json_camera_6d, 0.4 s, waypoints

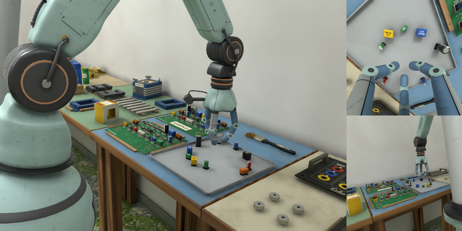R 126 64 898, -4 95 32, 42 -27 86, 24, tips 0 -20 147, 17 10 146, -18 10 146. Base. Camera 411, 3 -95 -31
{"arm": {"position": [0.126, 0.064, 0.898], "rotation": [-0.905, -0.167, 0.391, 0.424, -0.272, 0.864], "gripper": 0.024, "thumb": [0.000, -0.020, 0.147], "index": [0.017, 0.010, 0.146], "middle": [-0.018, 0.010, 0.146]}, "base": [0.000, 0.000, 0.000]}

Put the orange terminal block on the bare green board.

{"arm": {"position": [0.188, 0.104, 0.824], "rotation": [-0.986, -0.082, 0.144, 0.162, -0.303, 0.939], "gripper": 0.025, "thumb": [0.000, -0.020, 0.146], "index": [0.017, 0.010, 0.146], "middle": [-0.018, 0.010, 0.146]}, "base": [0.000, 0.000, 0.000]}
